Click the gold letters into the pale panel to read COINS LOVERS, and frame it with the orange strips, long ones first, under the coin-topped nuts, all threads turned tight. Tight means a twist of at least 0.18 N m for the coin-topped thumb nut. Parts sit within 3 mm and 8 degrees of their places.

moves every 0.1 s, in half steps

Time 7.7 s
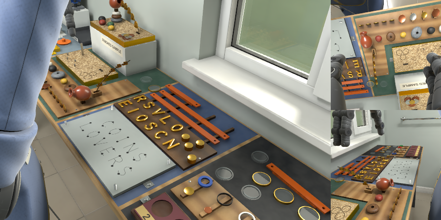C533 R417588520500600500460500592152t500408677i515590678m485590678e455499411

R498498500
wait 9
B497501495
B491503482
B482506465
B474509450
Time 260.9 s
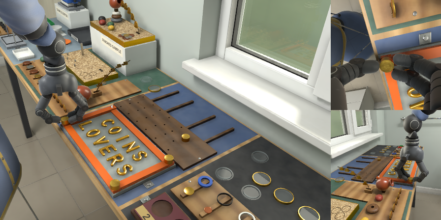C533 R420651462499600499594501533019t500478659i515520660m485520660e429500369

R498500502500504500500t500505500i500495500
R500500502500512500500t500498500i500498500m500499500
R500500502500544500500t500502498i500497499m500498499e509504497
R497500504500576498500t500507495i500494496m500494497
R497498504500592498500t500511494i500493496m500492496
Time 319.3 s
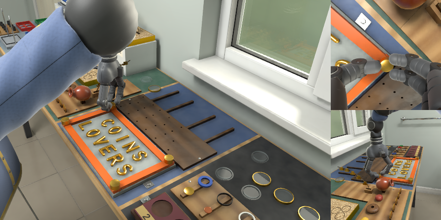C533 R455651487499600500526500597013t500480658i515515660m485518661e473540381

hold
hold
R500498500500506500500e496494497
R500498500500512500500e492488499
hold
R500498500500504500500
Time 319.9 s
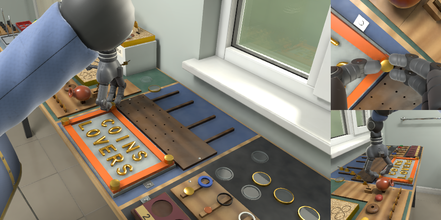C533 R455651487499600500531501595013t500480658i515514660m485518661e472538381

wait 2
Rt500509496i500492495m500488494
Rt500503499i500497498m500496498
Rt500499500i500501500m500501500
Rt500498500i500502500m500502500
Rt500496500i500504500m500504500
Rt500495500i500505500m500505500
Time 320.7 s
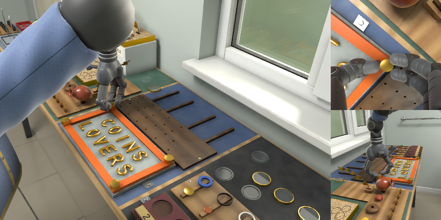C533 R455650487499600500532501595019t500477658i515517660m485521661e472538381

Rt500489500i500516500m500511499
Rt500489500i500517500m500512499
Ri500512500
Rt500496501
Ri500501500
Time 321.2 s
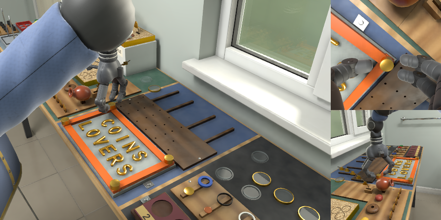C533 R455651487499600500532501595045t500465658i515533660m485533660e472538381

R498486502
R498472502
R498454502e481474491
R498440500e460450487
R498426502e441432486
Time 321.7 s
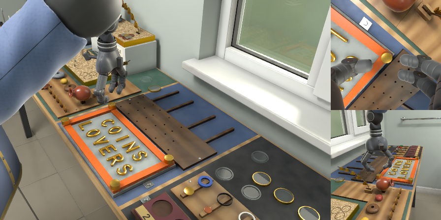C533 R455640487499600500532501595046t500465659i515533660m485533660e466532379

R496420501e447440489
R498428502e463458492
R500442502
R500458502498500500500
R498472500
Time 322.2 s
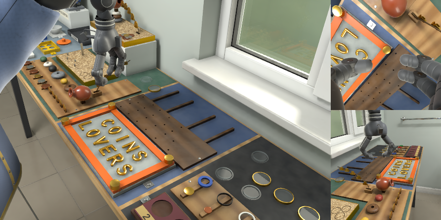C533 R455624487499600499532501595046t500465659i515533660m485533660e456520377

R498486502
hold
hold
hold
hold
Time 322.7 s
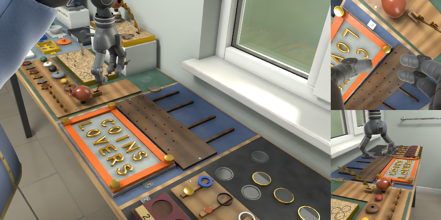C533 R455623487499600499532501595046t500465659i515533660m485533660e455519377

hold
hold
hold
hold
hold
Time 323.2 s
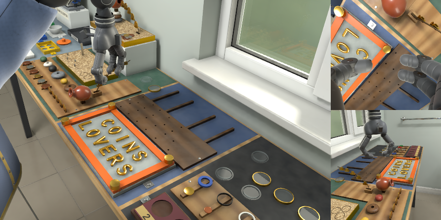C533 R455623487499600499532501595046t500465659i515533660m485533660e455519377

done
